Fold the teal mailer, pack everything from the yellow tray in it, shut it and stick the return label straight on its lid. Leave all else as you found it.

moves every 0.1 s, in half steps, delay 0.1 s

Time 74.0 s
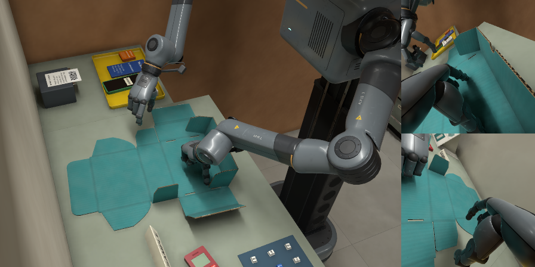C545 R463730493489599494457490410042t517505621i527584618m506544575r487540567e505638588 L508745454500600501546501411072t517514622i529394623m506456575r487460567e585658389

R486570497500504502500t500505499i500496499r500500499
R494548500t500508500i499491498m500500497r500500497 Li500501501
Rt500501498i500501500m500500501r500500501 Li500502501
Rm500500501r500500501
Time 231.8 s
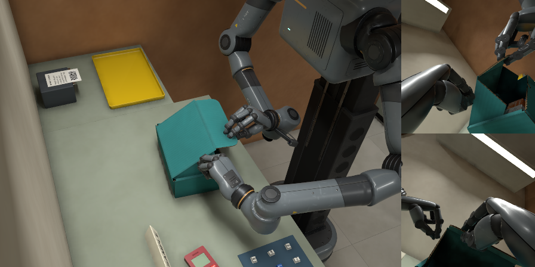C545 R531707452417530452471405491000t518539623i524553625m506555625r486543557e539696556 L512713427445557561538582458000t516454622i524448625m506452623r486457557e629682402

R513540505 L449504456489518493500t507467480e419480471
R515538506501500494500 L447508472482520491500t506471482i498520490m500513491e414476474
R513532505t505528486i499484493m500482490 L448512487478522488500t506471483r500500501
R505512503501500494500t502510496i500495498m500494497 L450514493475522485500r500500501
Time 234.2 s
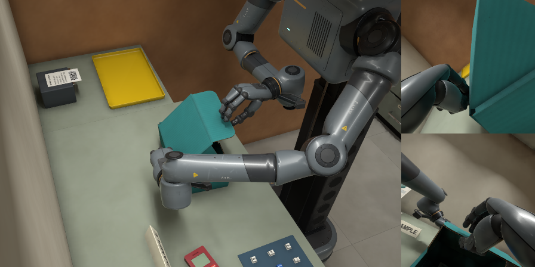C545 R528696457441569459432430479018t517530623i525565624m506563624r487541567e542697564 L484733442487588545526547416000t516453621i524448625m506452623r486457557e578675406

R494496500i500496500m500495500
Ri500496500m500495500
Ri500496500m500495500
Ri500496500m500495500
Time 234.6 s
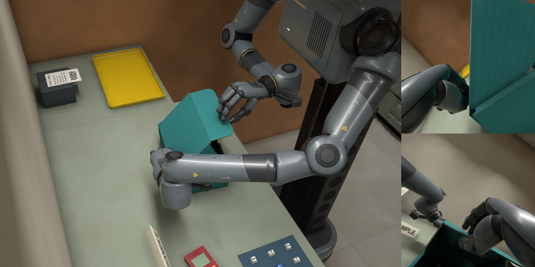C545 R527695457441570460432430478015t517527623i525560624m506557625r487541567e541696565 L484733442487588545526547416000t516453621i524448625m506452623r486457557e578675406

Ri500496500m500495500
Ri500496500
R502500500i500495500 L502498500
Rt500501500
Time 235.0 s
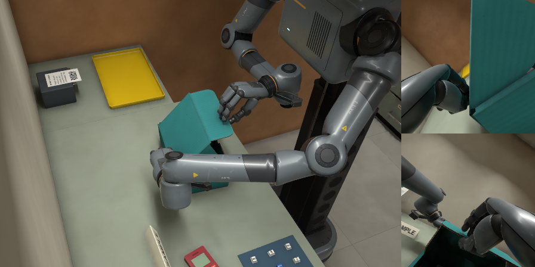C545 R527695457441570460432430478011t517527623i524555625m506553625r487541567e541696565 L484733442487588545526547416000t516453621i524448625m506452623r486457557e578675406

Rt500508499i500498499m500496498r500500499
Rr500500498
Rt500509498i500499499m500495498
Rt501509498i500498499m500493497r500500498
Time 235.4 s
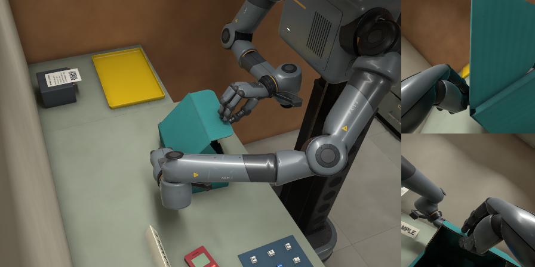C545 R527695458441570460432430478007t517529624i524552624m506553625r487541565e541696565 L484733442487588545526547416000t516453621i524448625m506452623r486457557e578675405

Rt501509498
Rt501511498i500498500r500500498
hold
Rt501513497i500498500m500491496
Rt501514496i500496499m500489495
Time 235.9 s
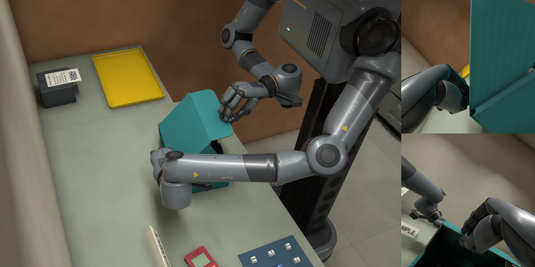C545 R527695458441570460432430478005t517530624i524550623m506553626r487541563e541696565 L484733442487588545526547416000t516453621i524448625m506452623r486457557e578675405

Rt501515496m500488495
Rt501516495i500496498m500487494r500500499
hold
hold
Rt502516495i500499500m500486493
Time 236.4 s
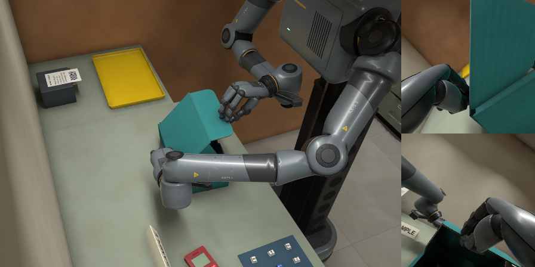C545 R527695458440569460433429478002t517531623i523546622m506553627r487541562e541696565 L484733442487588545526547416000t516453621i524448625m506452623r486457557e578675405

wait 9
Ri500501500m500485492r500501499
hold
R494508499499502498500
R489524503499504498500
R484538506501506496500t501513496i500499500m500486492
R488540505502504492500t500503499i500501500m500499499r500500501
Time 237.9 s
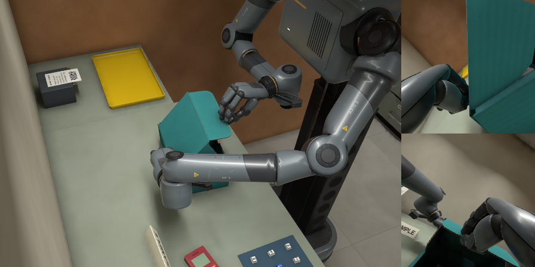C545 R526697458440570460432430479000t517537622i524548623m506545623r487541561e541696565 L484733442487588545526547416000t516453621i524448625m506452623r486457557e578675405

R495540503502500490500t500501500i500501500m500502501
R498540501502500490500t500503499i500499500m500504501r500499502 L502500500
R496540499t500504499e499498504
R494540499500500502500t500505499i500497500m500502501e493496502
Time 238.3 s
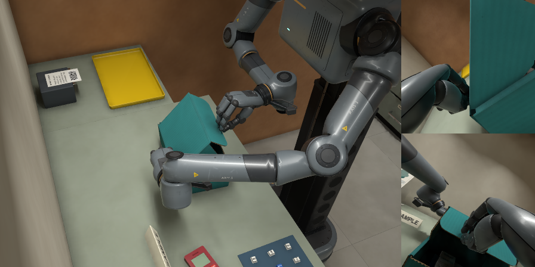C545 R525706459444574462427434479000t517537622i524550623m506545622r487541562e543697567 L484733442487588545526547416000t516453621i524448625m506452623r486457557e578675405

R494542499498500510500t501506498i500497499m500501500e494498500
R498542500497500512500t501506498m500499500
R502540500497500512500t501507497i500496498r500500499
R510540502498500510500t501508497i500496498
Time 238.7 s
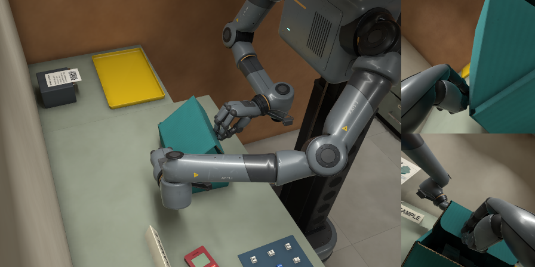C545 R524714458441570461431431480000t517538622i524549624m506547622r487541563e542696567 L484733442487588545526547416000t516453621i524448625m506452623r486457557e578675405

R514540503498500508500t501509497i500495498m500498499
R514538502t501510497
R512530501t501511497i500494498m500497499
R506516501t502512496m500497498r500501499
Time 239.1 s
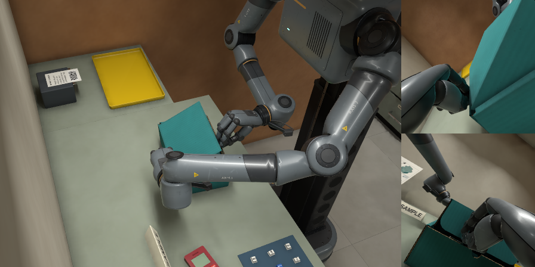C545 R526722459436566460435426482000t517539622i524549623m506546622r487541562e544697566 L484733442487588545526547416000t516453621i524448625m506452623r486457557e578675405

Rt502512496i499493497
Rt502512495i499492496m500496497
Rt502513495i499491496m500495497
Rt502514494
Rt502515494i499490496r500500499
Rt502516493m500494496
Ri499489495
Rt503517492m500493496
Rt503518492i499488494r500500499
Rt503519491m500493496
Rt503520491i499487494m500492496
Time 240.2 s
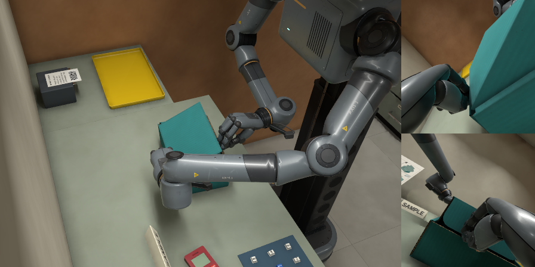C545 R527724459437566460435427482000t517541621i524550624m506546622r487541560e545698566 L484733442487588545526547416000t516453621i524448625m506452623r486457557e578675405

Rt503521490m500492495
Ri499486494
Rt504523489i499486493m500492494r500501499
Rt504523488m500491494
Rt504524487i499485492
Rt504525487i499484492m500491494
Rt504526487r500500499
Rt505526486i499483492m500490494
Rt505527485m500490493
Rt505528485i499482491m500489493
Rt505529484
Rt505530483m500489492r500500499
Ri498481490m500488492
Rt506531482
hold
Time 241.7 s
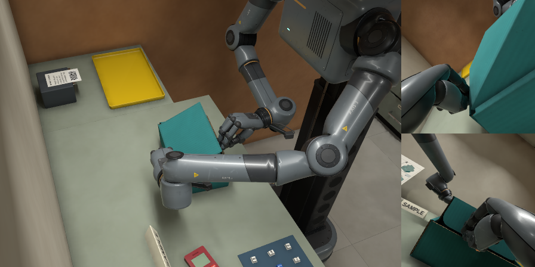C545 R527724459437566460435427481000t517542621i524549624m506545621r486543557e545698566 L484733442487588545526547416000t516453621i524448625m506452623r486457557e578675405

hold
hold
hold
Rr500501500
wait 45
L495468505500502500500
L490436508
L489420510
L498426510498498500500e511478472
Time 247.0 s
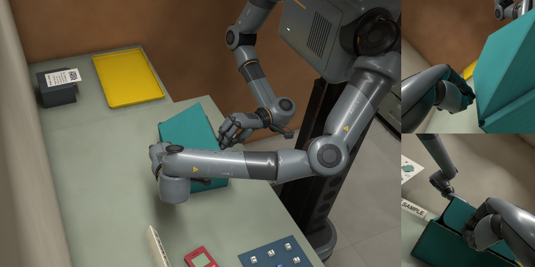C545 R527724459437566460435427481000t517542621i524549624m506545621r486543557e545698566 L483726443487588545526547416000t516453621i524448625m506452623r486457557e578673404

L530442514498488500500e557488455
L568460517496476499500
L596472520497468497500
L604476522497466497500
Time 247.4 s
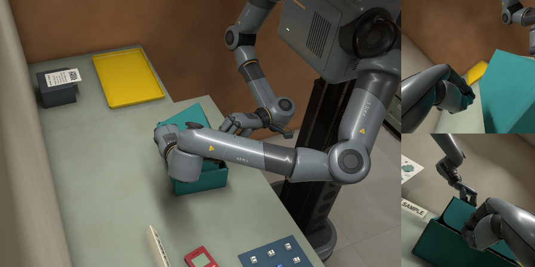C545 R527725459437566460435427481000t517542621i524549624m506545621r486543557e545698566 L489713446484590542534545417000t516453621i524448625m506452623r486457557e590670394

L589488523498474500500
L569502520500484500500
L548514512
R498500500 L535522509
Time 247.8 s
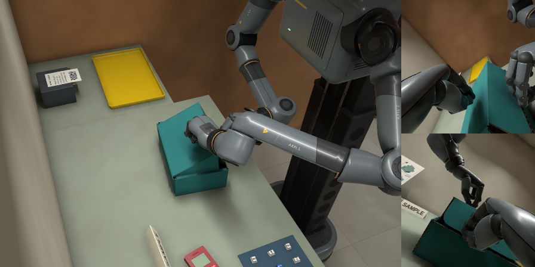C545 R528724459437566460435426481000t517542621i524549624m506545621r486543557e545698566 L509710450477590536550543425000t516453621i524448625m506452623r486457557e614666387

R510494502 L525526506t506470482i498524489m500514491
R520486509 L525532508t505473485i498522490m500512492
R508474533506504491500t504524488i499487493m500493495r500499502e499492529 L525538508t505478489i498520492m500510494e510502502
R487464559515506481500t502510497i500497498m500502500r500499505e495482552 L521548507t504483492i499518493m500508496r500500501
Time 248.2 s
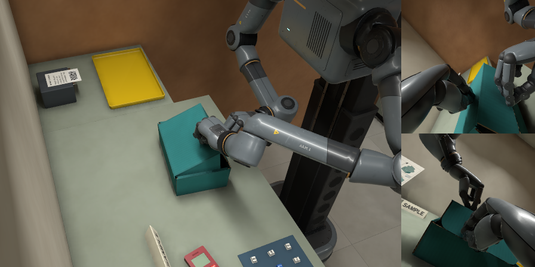C545 R529723460437566460435427481000t517542621i524549624m506544621r486543557e546698567 L513712451475590536550544426000t516452621i524447626m506452623r486457557e619666387

R469460573521508474500t500493502i501511501m500515503r500498508e494478564 L518554511t503488495i499516494m500506497r500501502
R458460576521510472500t500495503i501505501m500510503r500499506e494476564 L521560516t502494497i499513495m500505497
R496502499500500500500t500489502i501509500m500513502r500499505 L496502499500500500500t502499500i499511497m500503499r500501503
Rt500490501i501508500m500509501r500499503 Lt502502501i499509497m500502499r500501503
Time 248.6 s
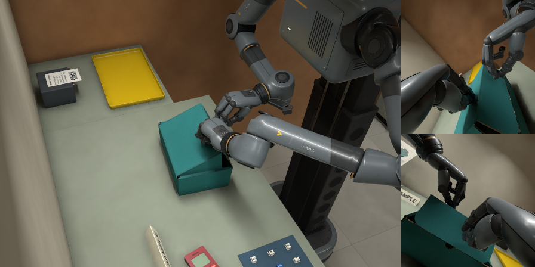C545 R525715475448581474422442476000t517540622i524556625m506555623r487541564e544693580 L514712451472589536550546427000t516451620i524446626m506449624r487458559e621665387

L492502498i500506498r500501503
Rm500506501 Li500505498r500500502
Rm500505501 Lt501495498m500502499
R500500502 Lt501494498i499507497m500503499r500500501
